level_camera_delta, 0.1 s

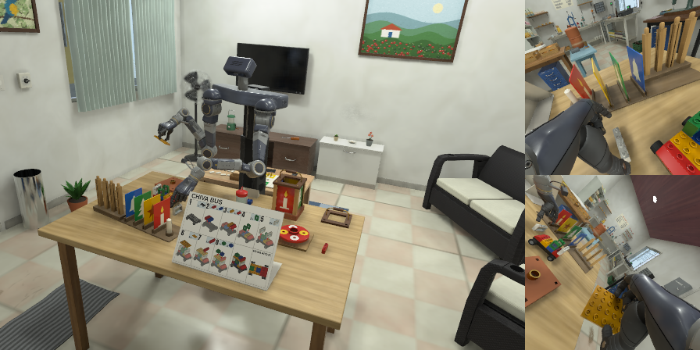R -587 664 2172, -38 88 -28, -28 -41 -87, 36, tips 14 12 112, 16 81 112, 6 45 62, -10 43 56, -22 42 51. L -387 831 1674, -32 93 15, 44 0 90, 58, tips 15 3 124, 15 -97 126, 6 -44 74, -10 -40 66, -21 -40 59. Base. Camera 906, 2 37 93, 100 -6 0

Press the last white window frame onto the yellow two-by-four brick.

R500500500500500500485t501514497i502486497m500500500r500500500l500500500 L499498502494500487501t500501500i500499500m500500500r500500500l499500500 B500500500
